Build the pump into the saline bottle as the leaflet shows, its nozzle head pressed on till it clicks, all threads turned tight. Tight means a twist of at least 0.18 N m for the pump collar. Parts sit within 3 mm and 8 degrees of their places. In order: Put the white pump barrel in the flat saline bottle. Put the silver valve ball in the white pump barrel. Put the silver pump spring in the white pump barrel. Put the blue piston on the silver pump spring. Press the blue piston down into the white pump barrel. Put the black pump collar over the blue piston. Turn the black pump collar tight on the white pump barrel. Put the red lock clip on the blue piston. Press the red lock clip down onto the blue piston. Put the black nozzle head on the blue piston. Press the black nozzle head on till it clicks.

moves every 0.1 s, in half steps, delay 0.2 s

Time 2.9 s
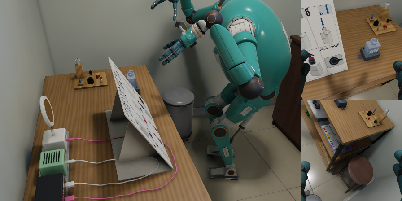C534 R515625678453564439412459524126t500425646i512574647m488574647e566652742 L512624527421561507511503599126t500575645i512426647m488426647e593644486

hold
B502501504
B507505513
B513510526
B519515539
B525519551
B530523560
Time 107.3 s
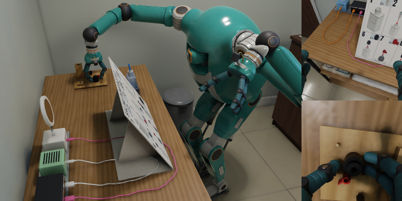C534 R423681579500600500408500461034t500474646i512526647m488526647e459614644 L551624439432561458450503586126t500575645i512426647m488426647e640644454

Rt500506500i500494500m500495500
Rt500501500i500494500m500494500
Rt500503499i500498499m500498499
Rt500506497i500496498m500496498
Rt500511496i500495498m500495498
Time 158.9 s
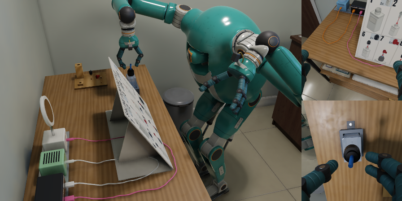C534 R471649555500600501403501475042t500470645i512529647m488529647e459594628 L551624439432561458450503586126t500575645i512426647m488426647e640644454

R423498550498438498500e505510550
R415518554498434500500
R415534556498430500500
R417544554498430500500
R419550552498432502500
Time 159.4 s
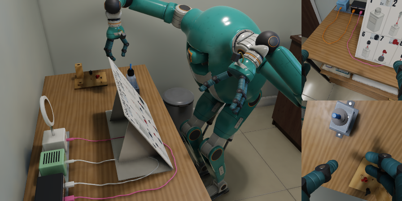C534 R454644566501600500427501432042t500470645i512529647m488529647e461595640 L551624439432561459450503587126t500575645i512426647m488426647e640644454

R421554550498432502500
R425560548498430502500
R432564545498432504500e503520518
R442566537496438504500
R452564530498444502500
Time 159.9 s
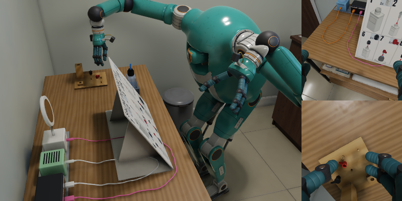C534 R434656579503600498477499403042t500470645i512529647m488529647e462604649 L551624439432561459450503587126t500575645i512426647m488426647e640644454

R469552520500456502500
R483532511498472502500
R492516506
R498504502500496500500
hold
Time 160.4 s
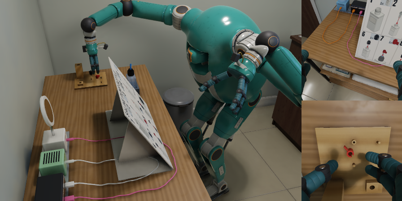C534 R421673587503600497528496404042t500470645i512529647m488529647e462609651 L550624439432561458450503587126t500575645i512426647m488426647e640644455

hold
R500510498t500504500i500495500m500495500
R502520498t500505500i500494500
R502530500t500505500m500494500
R502532500t500505500i500494500m500494500
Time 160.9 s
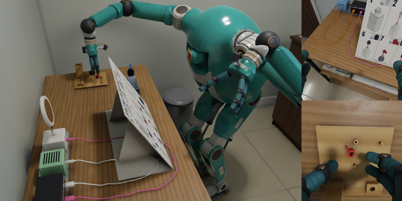C534 R421674587503600497530496405041t500470645i512529647m488528647e461610650 L551624439432561458450503587126t500575645i512426647m488426647e640644455

R500526500t500505500i500494500m500494500
R500518500t500505500i500494500m500494500
Rt500505500i500494500m500494500
Rt500505500i500494500m500494500
Rt500505500i500494500m500494500
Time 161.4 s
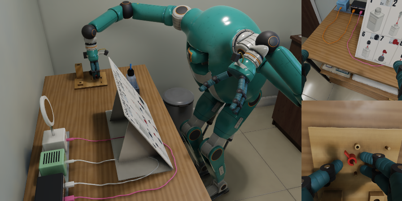C534 R421681587503600497530496405026t500477645i512520647m488520647e461613650 L550624439432561458450503587126t500575645i512426647m488426647e640644455

Rt500505500i500494500m500494500
Rt500505500i500494500m500494500
Rt500505500i500494500m500494500
Rt500501500i500498499m500494499
Rt500501500i500497499m500499500
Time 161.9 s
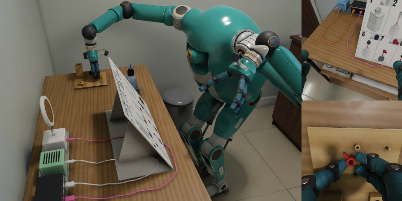C534 R421682587503600497530496405009t500485646i512512647m488511647e461613650 L551624439432561458450503587126t500575645i512426647m488426647e640644455

Rt500504498i500495498m500498499
Rt500507497i500494497m500498498
hold
R500494498i500493498m500497499
R502482498
